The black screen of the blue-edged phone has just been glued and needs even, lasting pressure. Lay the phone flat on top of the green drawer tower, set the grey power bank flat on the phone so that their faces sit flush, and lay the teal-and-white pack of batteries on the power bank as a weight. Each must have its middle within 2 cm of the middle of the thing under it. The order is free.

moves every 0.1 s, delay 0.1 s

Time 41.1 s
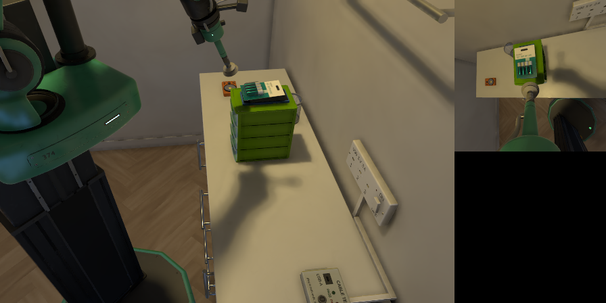C543 R500614455532591527512525404040e433499397

hold
hold
hold
hold
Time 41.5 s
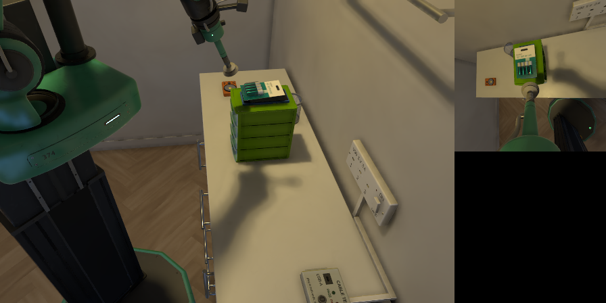C543 R501614455532591527512525404040e433499397

hold
hold
hold
hold
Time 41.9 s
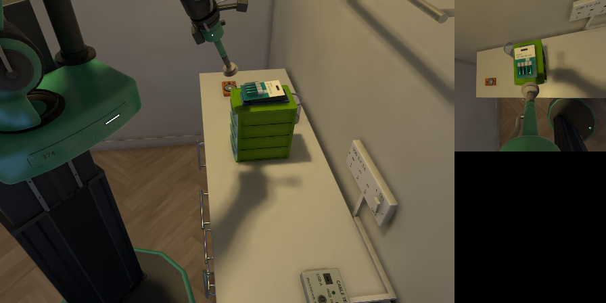C543 R500614455532591527512525404040e433499397

done
